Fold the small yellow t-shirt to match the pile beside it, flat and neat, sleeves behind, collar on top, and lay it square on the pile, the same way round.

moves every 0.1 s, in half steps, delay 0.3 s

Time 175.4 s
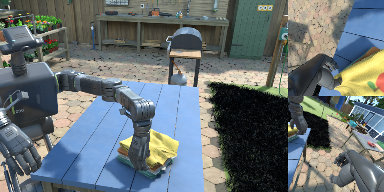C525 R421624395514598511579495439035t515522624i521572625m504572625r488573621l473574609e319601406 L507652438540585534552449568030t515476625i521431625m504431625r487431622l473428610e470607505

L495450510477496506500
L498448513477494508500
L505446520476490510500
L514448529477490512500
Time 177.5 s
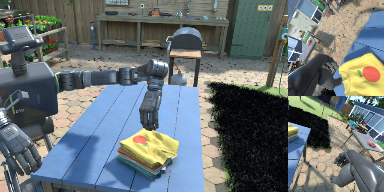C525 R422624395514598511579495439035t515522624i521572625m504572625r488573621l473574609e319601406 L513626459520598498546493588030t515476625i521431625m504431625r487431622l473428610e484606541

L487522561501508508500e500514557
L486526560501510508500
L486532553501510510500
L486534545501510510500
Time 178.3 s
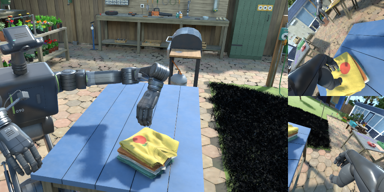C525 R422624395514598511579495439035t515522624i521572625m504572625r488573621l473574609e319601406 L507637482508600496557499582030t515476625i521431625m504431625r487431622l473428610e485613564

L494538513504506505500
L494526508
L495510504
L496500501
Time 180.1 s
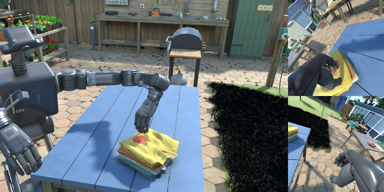C525 R422624395514598511579495439035t515522624i521572625m504572625r488573621l473574609e319601406 L505648488503600498561500579030t515476625i521431625m504431625r487431622l473428610e484618569

L498510501
L496510501
L496508501
L496506501
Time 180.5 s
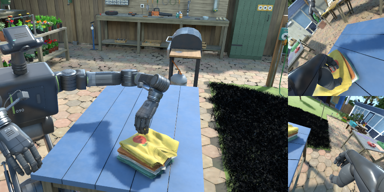C525 R422624395514598511579495439035t515522624i521572625m504572625r488573621l473574609e319601406 L505650488503600498561500579030t515476625i521431625m504431625r487431622l473428610e484618570

L498506501
L498508501
L498508501
L496508501500502500500
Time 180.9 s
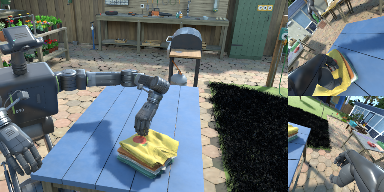C525 R422624395514598511579495439035t515522624i521572625m504572625r488573621l473574609e319601406 L505652488503600498561500579030t515476625i521431625m504431625r487431622l473428610e484619570

L496508501
L496508501
L498508501
L498510501
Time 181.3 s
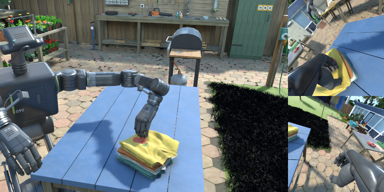C525 R422624395514598511579495439035t515522624i521572625m504572625r488573621l473574609e319601406 L505655488503600498562500578029t515475625i521431625m504431625r487431622l473428610e484619571

L498496501t500500499
hold
hold
hold
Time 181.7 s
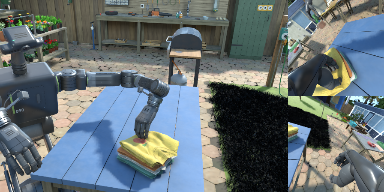C525 R422624395514598511579495439035t515522624i521572625m504572625r488573621l473574609e319601406 L505656488503600498562500578029t515475624i521431625m504431625r487431622l473428610e484620571

Lt500500501
hold
L496498501
L494498500498498501500
L491500499498496501500t501500500
L489500499500494500500t501500500
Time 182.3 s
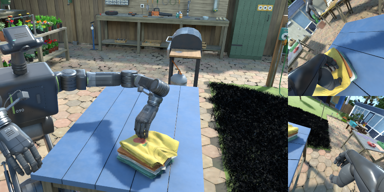C525 R422624395514598511579495439035t515522624i521572625m504572625r488573621l473574609e319601406 L505656488503600498562500578029t515475624i521431625m504431625r487431622l473428610e484620571

L490500501500494500500
L490500501500494500500
L489498499500494500500
L489498499t502499500
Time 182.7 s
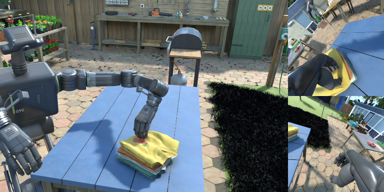C525 R422624395514598511579495439035t515522624i521572625m504572625r488573621l473574609e319601406 L504656488503600498560500580030t514476625i521431625m504431625r487431622l473428610e483620572

L489500499500496500500t503499500
L492500501500496500500
hold
hold
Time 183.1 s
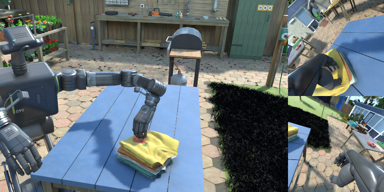C525 R422624395514598511579495439035t515522624i521572625m504572625r488573621l473574609e319601406 L503656488503600498557500582030t514476625i521431625m504431625r487431622l473428610e483620573

hold
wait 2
L496484501t503499499
L496470501
L497464499500494500500
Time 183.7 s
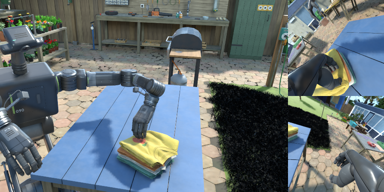C525 R422624395514598511579495439035t515522624i521572625m504572625r488573621l473574609e319601406 L502656488503600498556500583029t515475625i521431625m504431625r487431622l473428610e483620574

L497466499500488500500t499501500
L498464501500484500500t498501501
L498462501498482501500
L496468501498480501500
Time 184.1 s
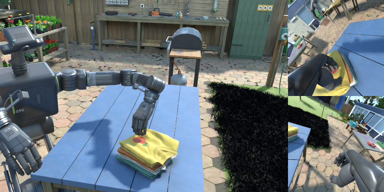C525 R422624395514598511579495439035t515522624i521572625m504572625r488573621l473574609e319601406 L502651488503600498553500585028t517474624i521431625m504431625r487431622l473428610e483619574

L496476501497478499500t499500500
L496484501496476499500
L496488501492474503500
L495490504491472503500
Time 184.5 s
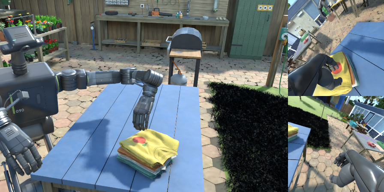C525 R422624395514598511579495439035t515522624i521572625m504572625r488573621l473574609e319601406 L502645488503600498541501591029t516475625i521431625m504431625r487431622l473428610e482618576

L493490504488472502500
L491488503488472502500
L489490504490470501500
L489492504490468501500
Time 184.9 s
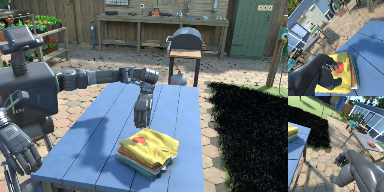C525 R422624395514598511579495439035t515522624i521572625m504572625r488573621l473574609e319601406 L502643488502600493523506597029t515476624i521431625m504431625r487431622l473428610e480617581

L487494504488468502500
L487494504488468502500
L487494504488466502500
L489496504488466502500
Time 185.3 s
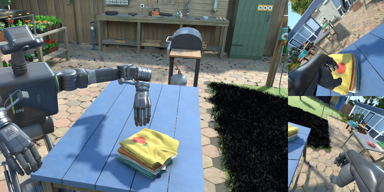C525 R422624395514598511579495439035t515522624i521572625m504572625r488573621l473574609e319601406 L500641488504599485501514599029t515476624i521431625m504431625r487431622l473428610e477617589

L489498504488468502500
L488498502489468499500
L488498502490468497500
L488500502490468495500
